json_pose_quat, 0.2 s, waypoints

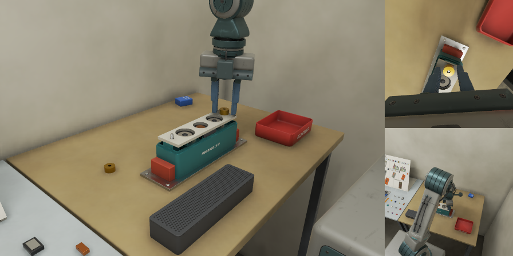R 487 -10 892, 0 0 -100, -84 -54 0, 31. Camera 70 514 1138, 64 -65 -41, -70 -71 2
{"arm": {"position": [0.487, -0.010, 0.892], "rotation": [0.002, 0.878, -0.480, 0.001], "gripper": 0.031}}

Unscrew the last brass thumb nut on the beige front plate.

{"arm": {"position": [0.488, -0.009, 0.892], "rotation": [0.002, 0.722, -0.692, 0.002]}}
